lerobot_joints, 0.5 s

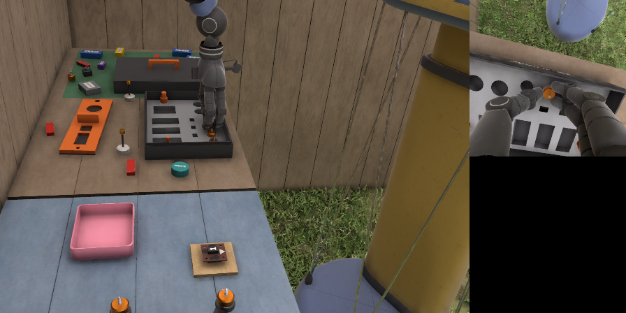R joints 71 62 -113 120 -57 -26 64, 477 -358 842, -1 3 -100, 21 98 3, 12, tips 0 -19 176, 15 16 179, -15 16 178. Torso joints 914. Base. Camera 1038 614 1412, -48 -71 -52, -85 52 7
{"j1.pos": 71.2, "j2.pos": 62.1, "j3.pos": -113.3, "j4.pos": 120.3, "j5.pos": -57.0, "j6.pos": -25.5, "j7.pos": 63.9, "grip.pos": 8, "thumb_x.pos": 0.0, "thumb_y.pos": -18.9, "thumb_z.pos": 176.1, "index_x.pos": 15.2, "index_y.pos": 15.7, "index_z.pos": 178.5, "middle_x.pos": -15.2, "middle_y.pos": 15.7, "middle_z.pos": 177.9, "t1.pos": 913.8, "forward.pos": 0.0, "left.pos": 0.0, "turn_left.pos": 0.0}

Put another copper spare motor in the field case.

{"j1.pos": 71.2, "j2.pos": 62.1, "j3.pos": -113.4, "j4.pos": 120.3, "j5.pos": -56.9, "j6.pos": -25.5, "j7.pos": 63.8, "grip.pos": 13, "thumb_x.pos": 0.0, "thumb_y.pos": -22.5, "thumb_z.pos": 176.0, "index_x.pos": 15.2, "index_y.pos": 19.3, "index_z.pos": 178.6, "middle_x.pos": -15.2, "middle_y.pos": 19.0, "middle_z.pos": 178.0, "t1.pos": 913.7, "forward.pos": 0.0, "left.pos": 0.0, "turn_left.pos": 0.0}
